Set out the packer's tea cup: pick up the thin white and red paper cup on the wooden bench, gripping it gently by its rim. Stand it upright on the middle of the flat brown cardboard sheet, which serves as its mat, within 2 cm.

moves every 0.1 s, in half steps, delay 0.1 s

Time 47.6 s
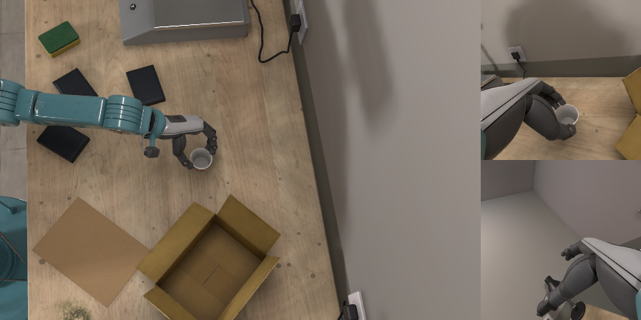C570 R407699226589493545543480412096t515488623i521606624m504606625e311767236 L499796357533584458421501439042t515484624i521427625m504428625e395776381

L413502433500514500500e455490541
L415502433500514502500e463488535
L415500433500516502500e472488534
L415500433498516502500e470492522
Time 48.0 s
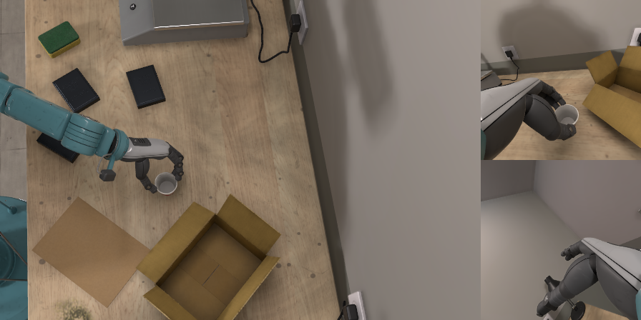C570 R407699226589493545543480412096t515488623i521606624m504606625e312767236 L481797343529584455415501447042t515484624i521427625m504428625e385774389

L415502431498514500500e476492518
L417502431500514500500e478494510
L419502433500514500500e488496508
L423506435498514502500e484500500
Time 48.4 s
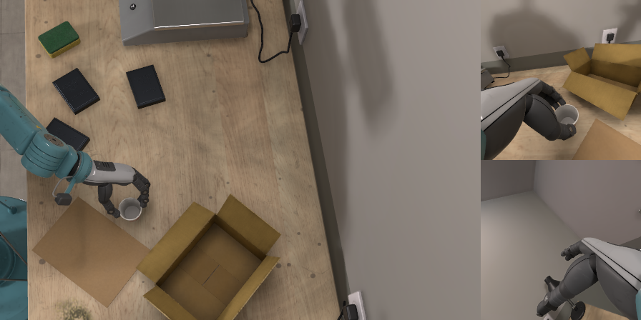C570 R407699226589493545543480412096t515488623i521606624m504606625e312766236 L462797328524584452410501456042t515484624i521427625m504428625e379773393

L431512441500514502500e490500498
L443522451500512500500e500498502
L455530461500508500500e496498500
L468534474500508502500
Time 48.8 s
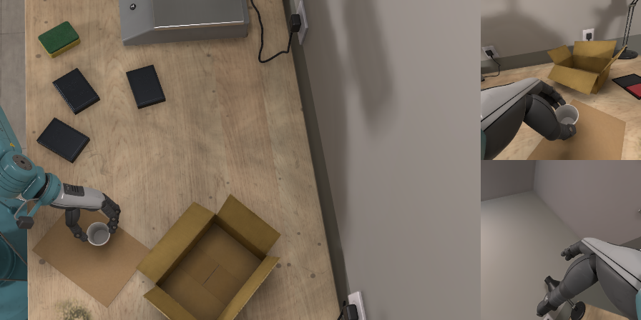C570 R407699226589493545543480412096t515488623i521606624m504606625e312767236 L447799315519584450406501465042t515484624i521427625m504428625e377773393

L480534482
L490528490498504500500
L496520496498504500500
hold
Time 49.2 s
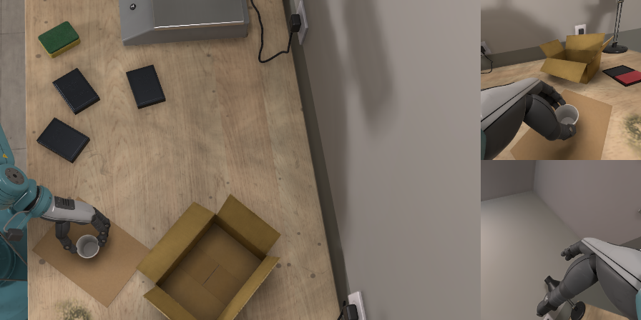C570 R407699226589493545543480412096t515488623i521606624m504606625e311766236 L442805311517585449405500468042t515484624i521427625m504428625e375772392

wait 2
L500502500i500501500
Lt500499500
Lt500501500i500499500m500499500
Lt500502500i500499500m500498500
Lt500503500i500498500m500497500
Lt500503500i500497500m500497500
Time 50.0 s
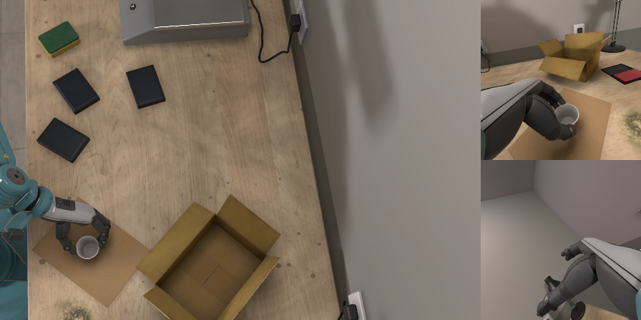C570 R407699226589493545543480412096t515488623i521606624m504606625e311766236 L442807311516584449405500470043t515485624i521426625m504427625e375772393

Lt500506500i500493500m500492500
Lt500507500i500491500m500489500
Lt500504500
Li500496500
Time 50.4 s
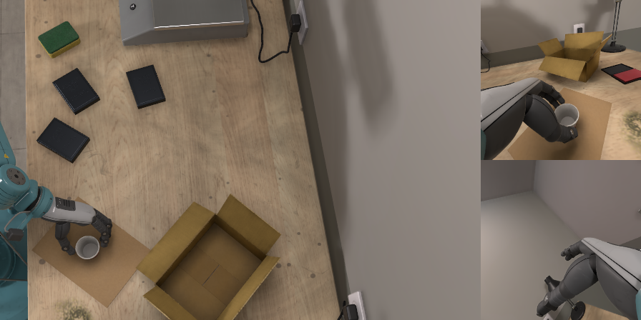C570 R407699226589493545543480412096t515488623i521606624m504606625e311766236 L442807311516584449405500470057t515490624i521419625m504419626e375772393

hold
hold
L500498500
L502486498
L504470496
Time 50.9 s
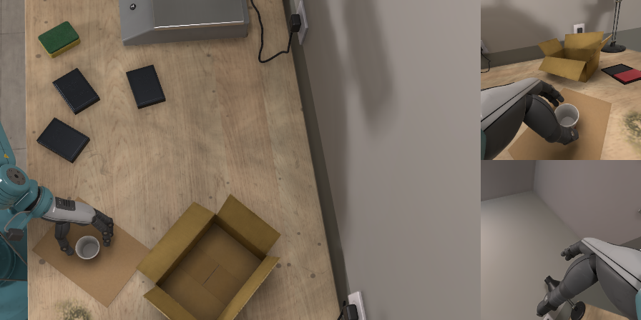C570 R407699226589493545543480412096t515488623i521606624m504606625e311766236 L442807311516584449405500470062t515492624i521415625m504414625e375772393

L508450494
L514434494e524510482
L522430494e536512479
L528436494e540512475
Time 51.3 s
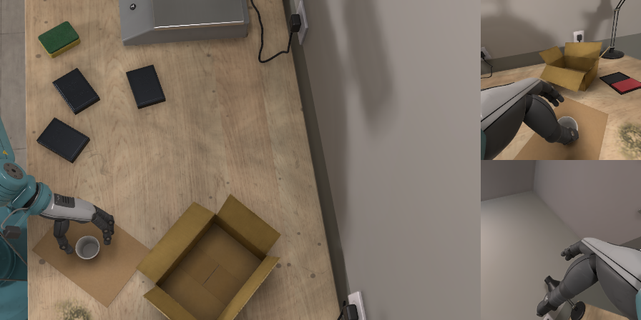C570 R407699226589493545543480412096t515488623i521606624m504606625e311766236 L444795310516584449405500470062t515492624i521415625m504414625e378774390

L524452496e534508479
L518468498
L510484500
hold
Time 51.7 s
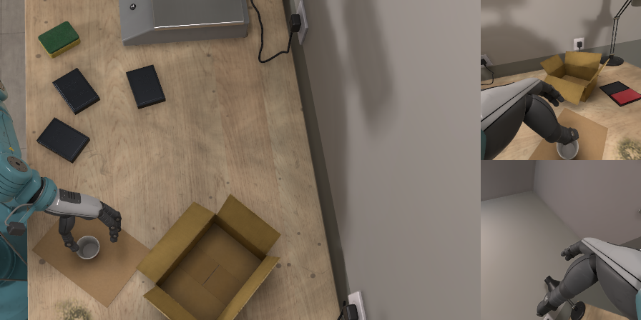C570 R407699226589493545543480412096t515488623i521606624m504606625e312767236 L449786309516584448405500470062t515492624i521415625m504414625e385775386

hold
L500500500
hold
hold
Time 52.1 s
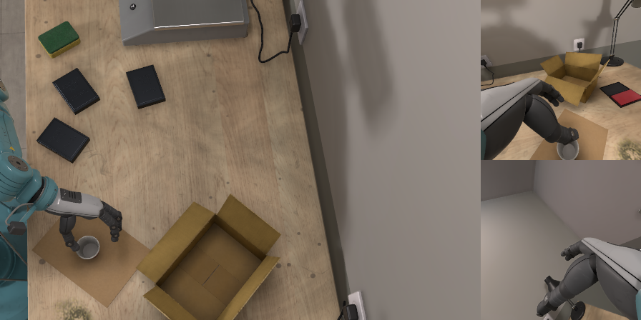C570 R407699226589493545543480412096t515488623i521606624m504606625e312767236 L449786309516584449405500470062t515492624i521415625m504414625e386776386

hold
hold
hold
hold
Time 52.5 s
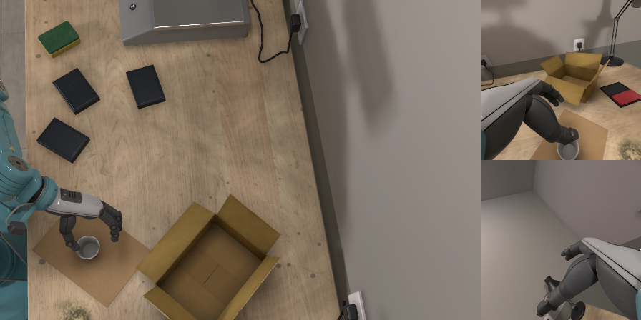C570 R407699226589493545543480412096t515488623i521606624m504606625e312767236 L449786309516584449405500470062t515492624i521415625m504414625e386776386

done
